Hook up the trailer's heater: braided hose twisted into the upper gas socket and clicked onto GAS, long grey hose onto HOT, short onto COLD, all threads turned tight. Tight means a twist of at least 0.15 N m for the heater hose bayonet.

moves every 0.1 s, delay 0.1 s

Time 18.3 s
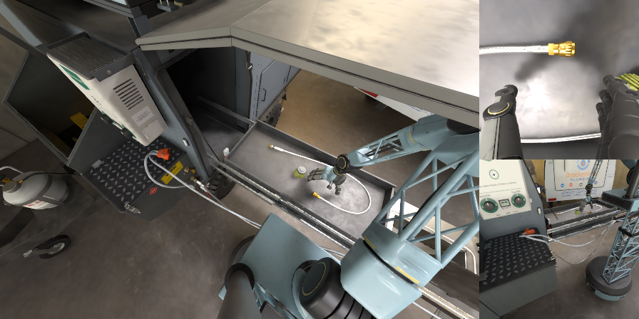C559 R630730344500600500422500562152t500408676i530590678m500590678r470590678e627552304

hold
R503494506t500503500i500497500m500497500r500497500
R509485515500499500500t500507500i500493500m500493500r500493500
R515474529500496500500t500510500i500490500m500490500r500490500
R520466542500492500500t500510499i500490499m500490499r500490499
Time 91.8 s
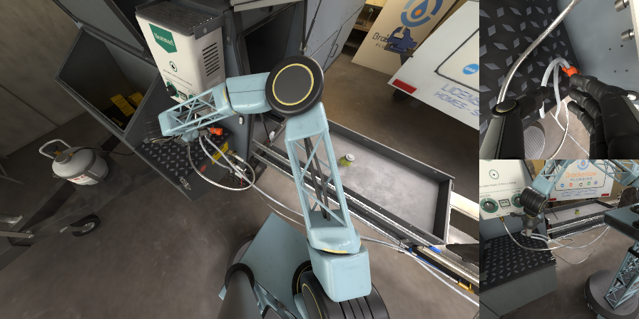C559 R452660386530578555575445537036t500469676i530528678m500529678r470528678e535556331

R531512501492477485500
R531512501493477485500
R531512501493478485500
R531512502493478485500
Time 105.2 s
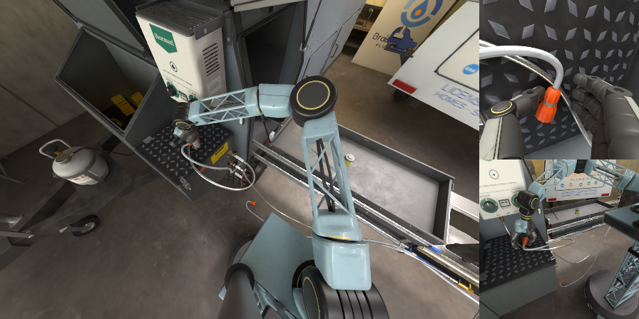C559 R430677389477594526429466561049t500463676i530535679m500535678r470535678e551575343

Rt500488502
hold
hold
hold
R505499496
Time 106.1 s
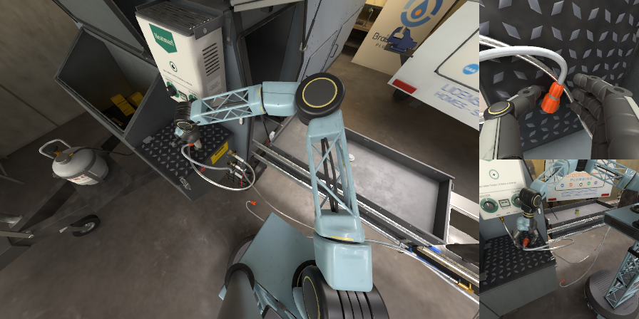C559 R433672386477594526429466561060t500452677i530535679m500535678r470535678e555571341

R509474491500503500500t500509499
R510470488501506500500t500509499
R511467487502509501500
R509471487502509501500
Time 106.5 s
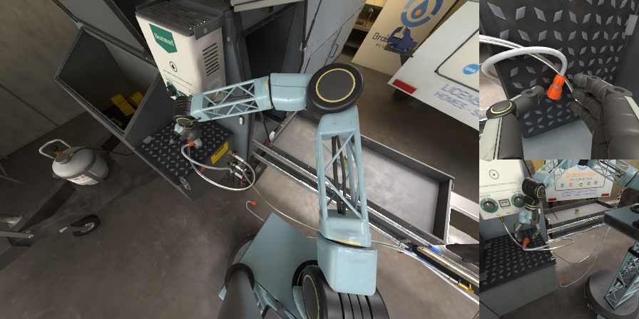C559 R437662383479593529432465564051t500461677i530535679m500535678r470535678e558564338

R507478490502507500500
R504489495
hold
R501500500
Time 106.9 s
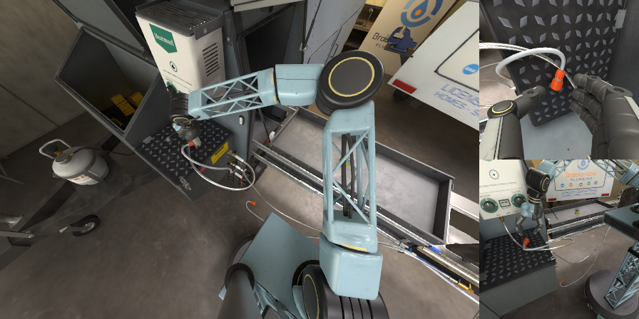C559 R439655380481592533438463569050t500462676i530535679m500535678r470535678e560555333

hold
hold
R501500500 B497500501
R501500500 B487500501
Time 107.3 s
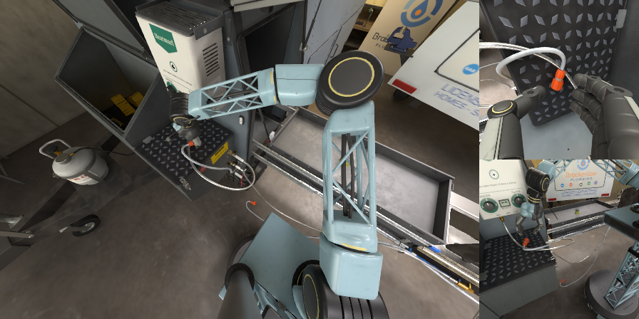C559 R439655380481593532438463569050t500462676i530535679m500535678r470535678e560556333

B472500501
B457500501
B446500501
B438500501
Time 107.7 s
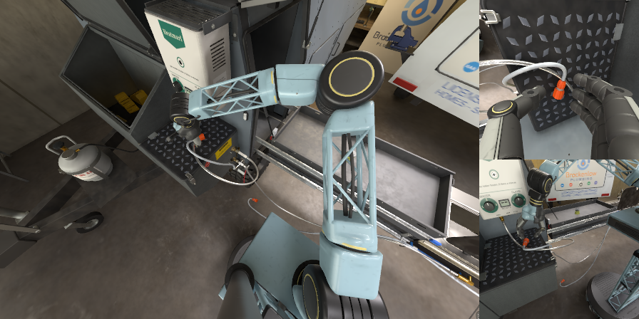C559 R439655380481593532438463569050t500462676i530535679m500535678r470535678e560556333

R500500500500501500500 B435500501
B437500501
B443500501
R502500501 B452500501
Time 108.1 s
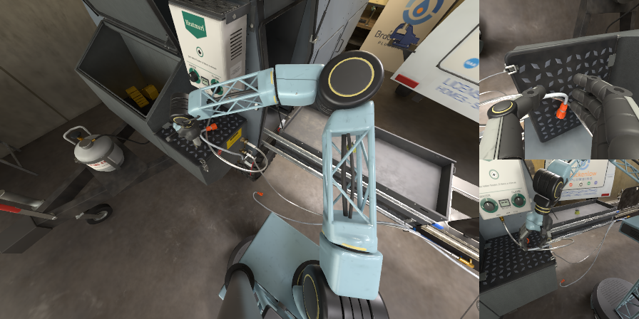C559 R439655380481593533438463569050t500462676i530535679m500535678r470535678e560555334

B464500500
B479500500
hold
hold
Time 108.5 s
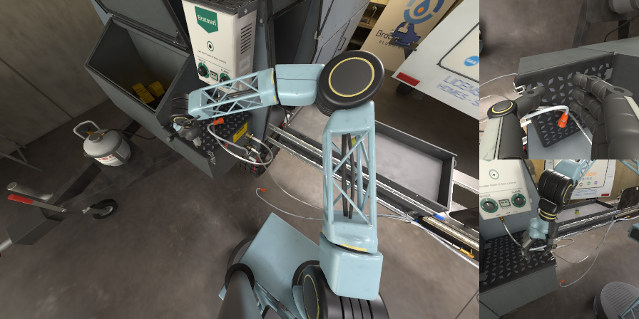C559 R439655380481593533438463569050t500462676i530535679m500535678r470535678e560555334

hold
hold
hold
R514499499500503500500t500499500i500501500m500501500r500501500
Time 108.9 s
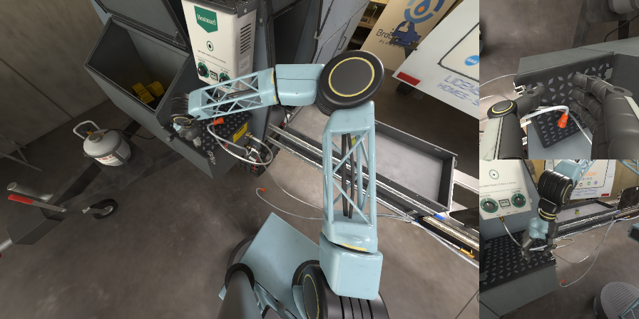C559 R439655380481593532438463569050t500462676i530535679m500535678r470535678e560556333

R529497497499506499500
R548495494498509499500
R559493492497511498500
R567494493497513498500
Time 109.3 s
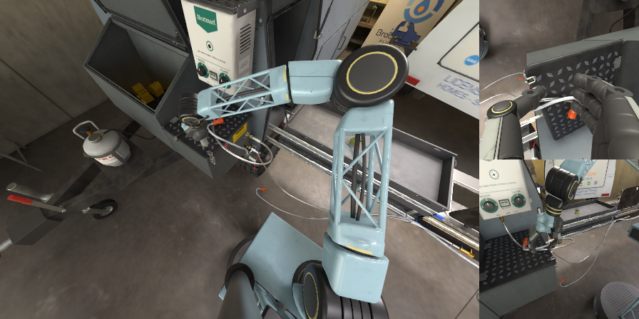C559 R455654378486593532446465577051t500462676i530535679m500536678r470536678e570549328

R568494492497513498500
R569494491497514498500
R569495491497514497500
R569498491497514497500
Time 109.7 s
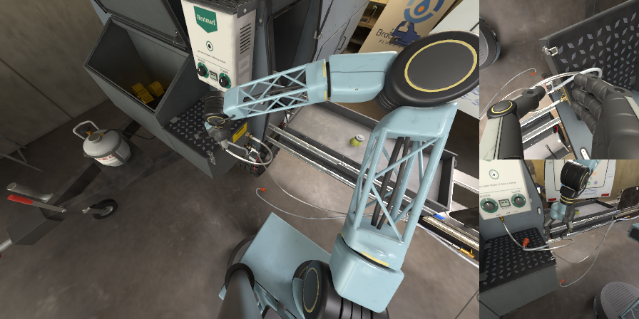C559 R483651374494595531461469586051t500462676i530535679m500536678r470536678e587540317

R568500490496514497500
R568503488496514498500
R569506488496514498500
R568510486496514498500
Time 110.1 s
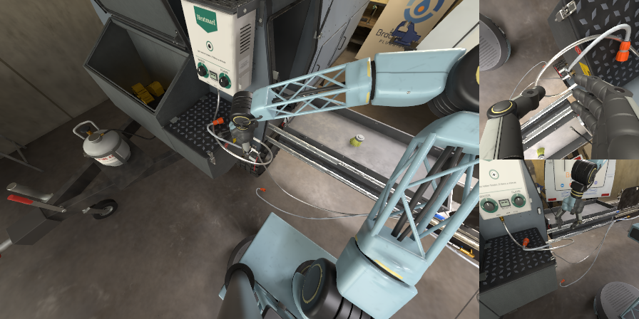C559 R506652369500596528475473593051t500462676i530535679m500536678r470536678e598535308

R567512486496514497500
R565516484496515497500
R564519484497515498500
R564521483497514498500
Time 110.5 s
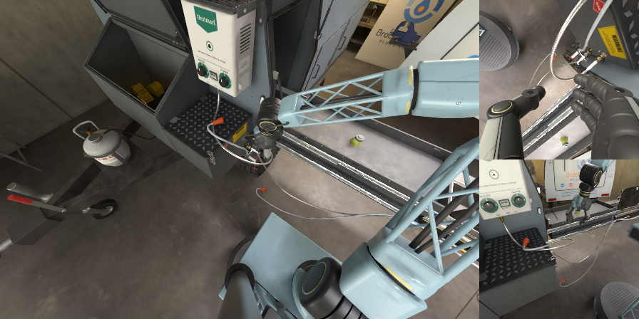C559 R533657363508597522493478597051t500462676i530535679m500536678r470536678e610532296

R563524482496514498500
R560529483496514498500
R557534485497514498500
R552540486497513497500
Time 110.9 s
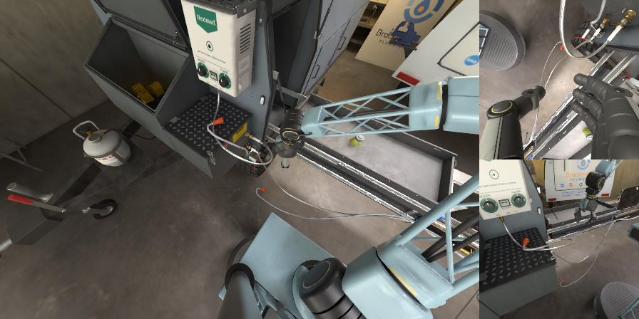C559 R558668356513598516512482598051t500462676i530535679m500536678r470536678e620532287

R548546487498512497500
R540553489498512497500
R534558492499511496500
R525563496500509496500
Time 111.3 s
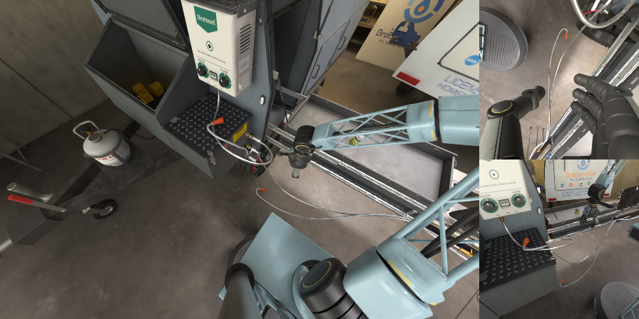C559 R576687350519598510528485595051t500461676i530535679m500536678r470536678e627538289

R518566498500508496500
R511568500500507496500e505554544
R507568502501506496500e503560544
R503568503501505496500e501562542
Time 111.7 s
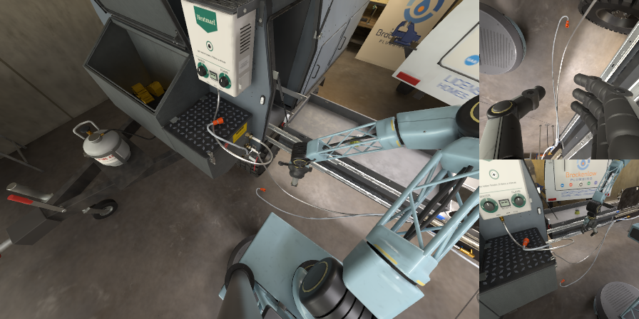C559 R584717349525596507539484591051t500461676i530535679m500536678r470536678e630562308

R502566503501505496500e498561538
R502560503501504496500e496557532
R502550503501503496500e495548525
R501537502501502497500e497536517
